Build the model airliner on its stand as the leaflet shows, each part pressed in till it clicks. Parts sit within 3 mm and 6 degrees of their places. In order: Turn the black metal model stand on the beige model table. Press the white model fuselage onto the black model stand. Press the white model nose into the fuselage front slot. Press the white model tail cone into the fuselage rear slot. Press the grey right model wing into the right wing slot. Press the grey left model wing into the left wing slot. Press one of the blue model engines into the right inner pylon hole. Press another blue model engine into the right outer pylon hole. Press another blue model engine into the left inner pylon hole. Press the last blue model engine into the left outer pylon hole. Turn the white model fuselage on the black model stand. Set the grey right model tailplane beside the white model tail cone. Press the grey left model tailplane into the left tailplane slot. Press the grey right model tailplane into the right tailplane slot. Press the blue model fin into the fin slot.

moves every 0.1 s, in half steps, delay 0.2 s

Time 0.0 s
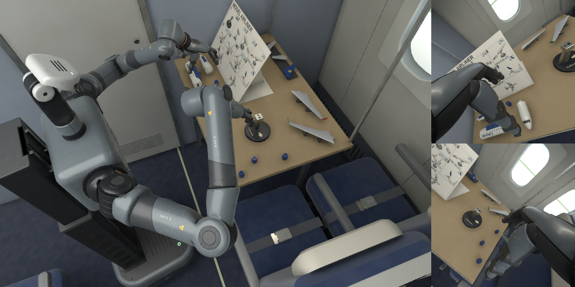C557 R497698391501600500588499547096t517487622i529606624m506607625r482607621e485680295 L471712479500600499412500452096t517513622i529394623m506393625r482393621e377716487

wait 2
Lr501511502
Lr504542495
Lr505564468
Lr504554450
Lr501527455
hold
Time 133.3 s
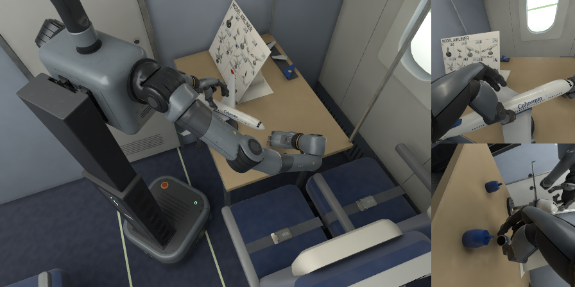C557 R545768418497581559402486515000t502541617i525564625m506544570r487540562e506688356 L487727444539591483446507416056t517490624i527417625m506417624r487460566e381706480

R500462500
R499460498t524538476m500500497r500501497
R500466500
R500480500t525538475i497445456m500500497r500501498
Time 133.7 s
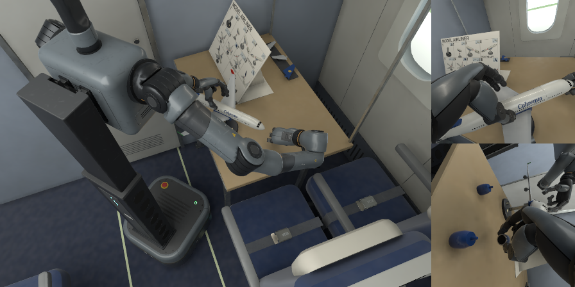C557 R546760418497581559402486515000t504541618i525565625m506544566r487541559e506685351 L487727444539591483446507416056t517490624i527417625m506417624r487460566e381707480

R498494501
Rt524538475i497443455m500501498r500501499
Ri497441454
Ri497439454r500501499
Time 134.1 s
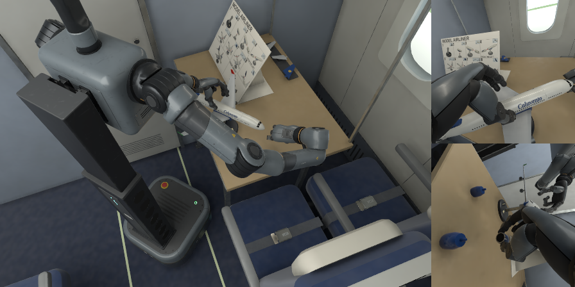C557 R545758418497581559402486515001t515540620i526571625m506544564r487542557e506684350 L487727444539591483446507416056t517490624i527417625m506417624r487460566e381707480

Rt512538475i497438454 L501496502502502499500
Ri497437453 L506488504507508495500
Ri497436454 L514478508516514490500e497492514
Rt508537476i497436454 L519466512524524483500e491492516
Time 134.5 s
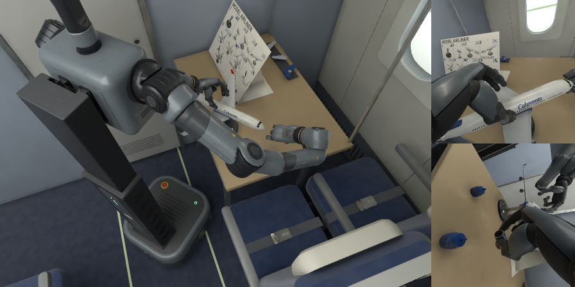C557 R545758418497581559402486515002t521540620i526573625m506545563r486543556e506684350 L488725445540590485443512419056t517490624i527417625m506417624r487460566e381706481

Rt508536476i497436454 L522454513533532479500e487490522
L522442513544538475500e484488527
L521432510555544471500e482484532
L517424505569550468500e479480535
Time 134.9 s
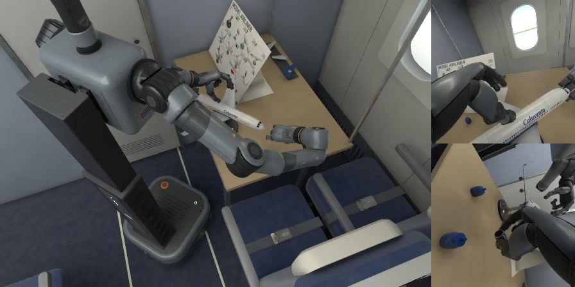C557 R545758418497581559402486515002t521541620i526573625m506545563r486543556e506684350 L493716448550587496431537438056t517490624i527417625m506417624r487460566e379704485

L509416497581554466500e476476539
Rt507536477i496436454 L499416485594556466500e474474539
L486422473606556463500e472470540
L475434462616556462500e470466541
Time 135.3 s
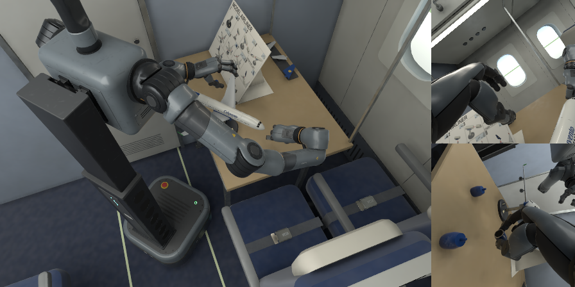C557 R545758418497581559402486515002t520541620i526573625m506545563r486543556e506684350 L496696447574563521434574512056t517490624i527417625m506417624r487460566e374699493

L464452454625554463500e470464539
L454474451629552463500e469462537
L446496452634552464500e469460537
L442522457633550466500e467460533
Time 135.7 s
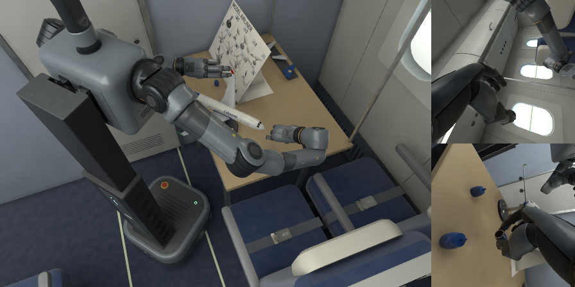C557 R545758418497581559402486515002t519541620i526573625m506545563r486543556e506684350 L489686439594522527466545583056t517490624i527417625m506417624r487460566e368691502

L440542469629550468500
Rt508535478 L441560483626548471500
L442572500619546476500e479450529
L448574515608544482500e479454525
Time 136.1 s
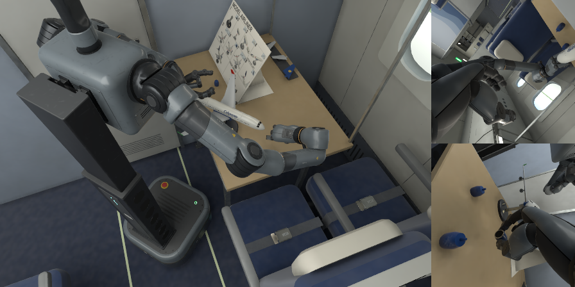C557 R545758418497581559402486515002t519541620i526573625m506545563r486543556e506684350 L477692431599487492501456590056t517490624i527417625m506417624r487460566e361683508

L453574530598540488500e478464516
L459568539586536492500e482468515
L464560541573532495500e485472512
L470548541559526498500e488476509
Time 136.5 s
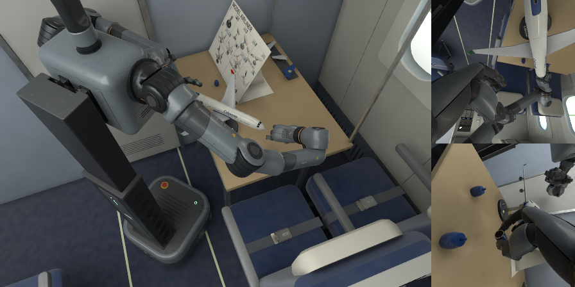C557 R545758418497581559402486515002t519540620i526573625m506545563r486543556e506684350 L465710436588499453514405528056t517490624i527417625m506417624r487460566e356675512

L479534535544518499500e491482505
L487522524528512500500e495490504
Rt507535478i496437453 L493510511513506502500e499494503
Le500500500
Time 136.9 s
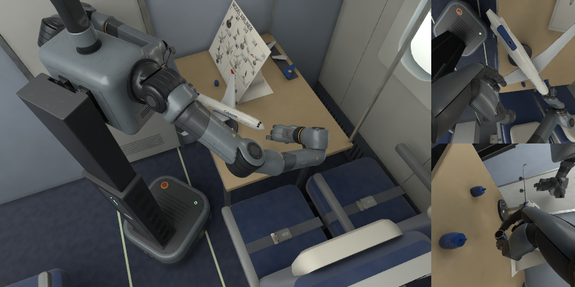C557 R545758418497581559402486515002t519540620i526573625m506545563r486543556e506684350 L461716442582513444515401499056t517490624i527417625m506417624r487460566e354671513

hold
hold
hold
hold
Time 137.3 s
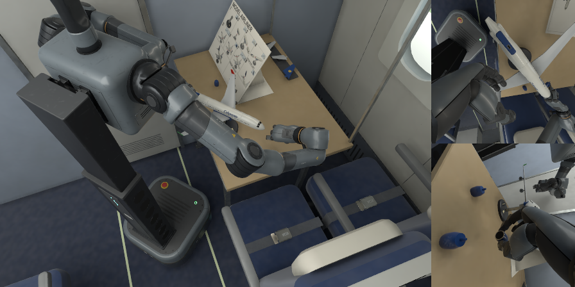C557 R545758418497581559402486515001t515540620i526572624m506545563r486543556e506684350 L460717442581515443516401497056t517490624i527417625m506417624r487460566e353671513

L499500498
hold
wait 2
R496498478500494500500 L498522501t500495500i500505500m500505500
R492496454500488500500 L500546500t500489500i499510500m500511500
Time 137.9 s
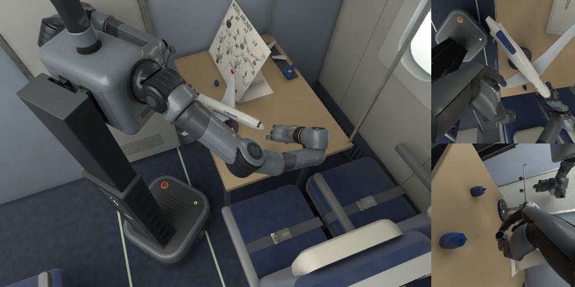C557 R545758418497581559402486515001t515540620i526572624m506545563r486543556e506684350 L460717442581515443516401497056t517490624i527417625m506417624r487460566e354671513

R480490439498482501500t512535479i496438454 L502568499t500488500i499512500m500512500
R464484437498476501500 L503582497503498501500t500489500i499512500m500512500
R448478440498470501500 L509584495t500490500i499506500m500505500
R435474449498466501500 L514574491501496504500t500496500i499506500m500505500
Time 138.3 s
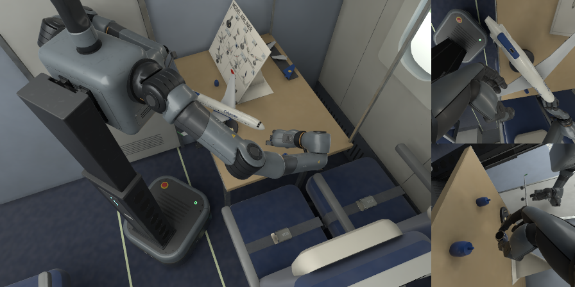C557 R541756407490581557401486502002t515540620i526572624m506545563r486543556e505679344 L461730442581515444516401497033t517478624i526429625m506429625r487460566e354678510

R423470464498464501500 L519552489t500497500m500504500e529528485
R414468480497464499500 L521530488t500497499i500503499m500502499
R408468498497462499500 L512512493t502482495i499509497m500508497r500500498
R404470516497462499500 L503504497t500499500i500501500m500501500r500499500
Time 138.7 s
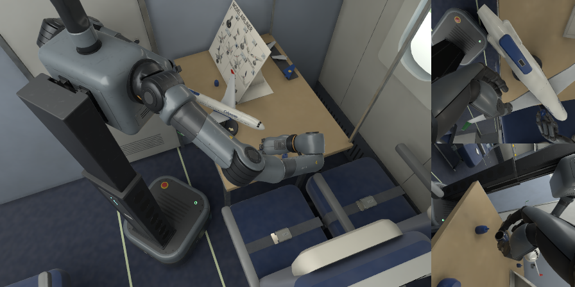C557 R525750398477583551404487477002t516540620i526572624m506545563r486543556e503669335 L465742440582516445517402497022t517473624i525435625m506435624r487460566e359684507

R407474536497464499500e507484502 Lt501490497i500506499m500505499r500500499
R414480551497466499500e514500514 Lt499507502i500496501m500497501r500500501
R434488558497472499500e518518525 Li500497501m500498501
R454494560499480498500t512535478i496438453 Lt499507502r500500501
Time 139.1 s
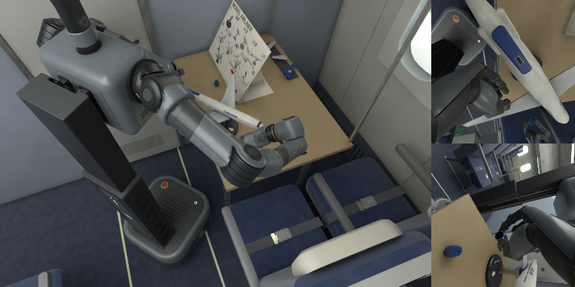C557 R504745404466584542413488452002t516540620i526572624m506545563r486543556e504664335 L465743439582517445518402497009t518464621i525440624m506438623r487460566e360685506

R468498557500486500500
R476502549500490500500
R480504539500492500500
R482504532500494500500
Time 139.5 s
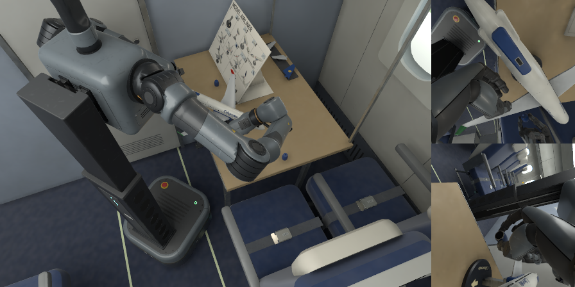C557 R496745416462585536419488442002t517540621i526572624m506545563r486543556e508670342 L465743439582517445518402497019t517471623i525435625m506436624r487460567e360685506

R489502517
R496500506
R500500500
hold
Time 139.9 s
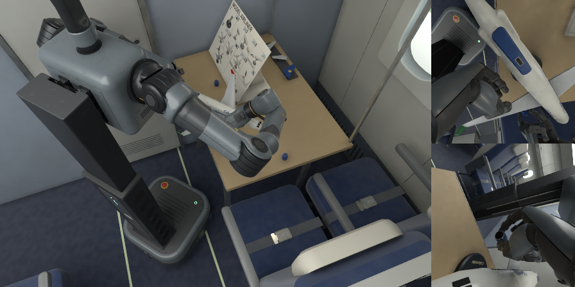C557 R494745420461585535421488440002t517540621i526572624m506545563r486543556e509674345 L465743439582517445518402497019t517471623i525435625m506436624r487460567e360685506

hold
hold
R500500506500488500500 L511498494
R502500510500478500500 L523496487
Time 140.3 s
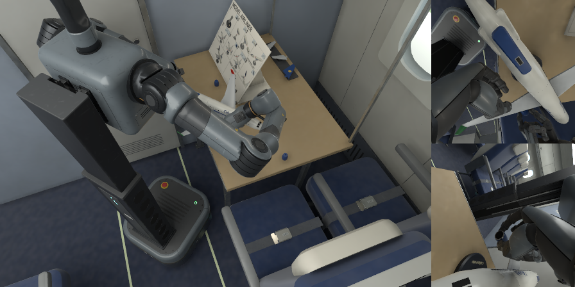C557 R494745420461585535421488440002t517540621i526572624m506545563r486543556e509674345 L465743439582517445518402497019t517471623i525435625m506436624r487460567e360685506

R502500512500476500500 L529498485501500502500
R502500512500480500500 L525498487
L521498488
R498498501500496500500 L515498488t500497500i500504500m500502500
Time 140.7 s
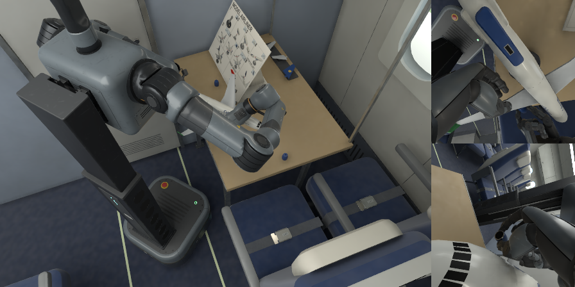C557 R494745422456585529431488429002t517540621i526572624m506545563r486543556e511676351 L471742436582517445519402496019t517471623i525435625m506436624r487460567e365687505

L509500490t500495500i499506500m500505500
L505500496
Lt500496500i499506500m500505500
Lt500496500i499506500m500505500
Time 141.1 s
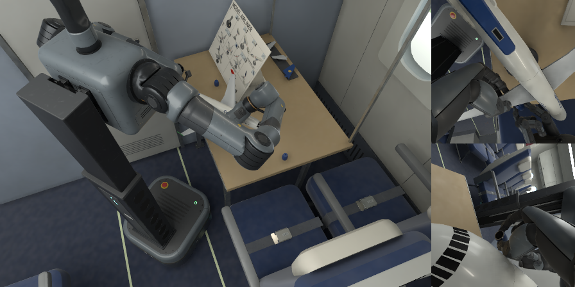C557 R494745422455585528432488427002t517540621i526572624m506545563r486543556e512676352 L473742435582518445519402496010t517467623i525441625m506440624r487460567e368688504

L500500500t500496500i499506499m500505500
R500500500 Lt500496500i500502499m500505500
Lt500496500m500500499
Lt501491497i499507497m500505497
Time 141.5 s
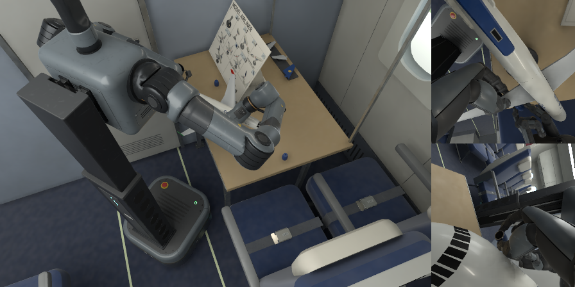C557 R494745423455585528432488427002t517540621i526572624m506545563r486543556e512676352 L473743435582518445519402496003t517463624i524444625m506444625r487460567e368688504

Lt504471485i498519492m500515491r500500498
Lt508456470i498529486m500525485r500500497
Lt510452464i497531483m500527482
Lr500500497
Li497531482r500500497
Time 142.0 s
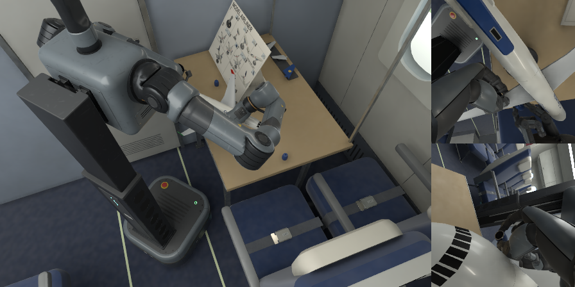C557 R494745423455585528432488427002t517540621i526572624m506545563r486543556e512676352 L473742435582518446519402496000t516459622i524445625m506445624r487460564e368688504

Lm500527482
Lr500500497
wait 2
R498500501500502500500 Lr500499497
R496500501
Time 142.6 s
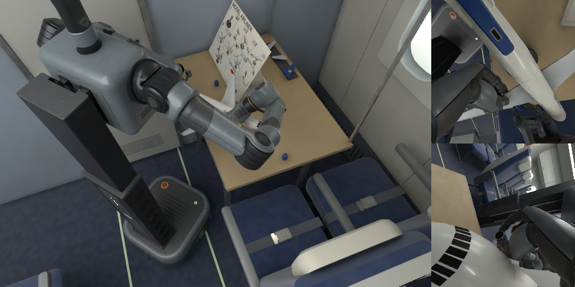C557 R494745423455585528432488427002t517540621i526572624m506545563r486543556e512676352 L473743435582518446519402496000t516459622i524445625m506445624r487460560e368688504

R493498505501502502500
R489498506
R488500507 Lr500498499
R489500506
